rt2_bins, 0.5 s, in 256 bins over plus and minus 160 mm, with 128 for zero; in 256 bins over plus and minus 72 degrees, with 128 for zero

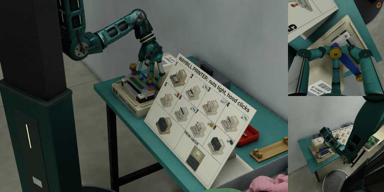R 325 -145 135, -1 0 -100, 4 100 0, 30, tips 0 -24 152, 20 11 152, -20 11 152. Base. Camera -841 -956 994, 68 49 -55, 59 -81 0

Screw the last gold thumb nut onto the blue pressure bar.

0 128 127 128 128 127 208 235 128 131 128 125 126 128 131 126 128 128 128 128
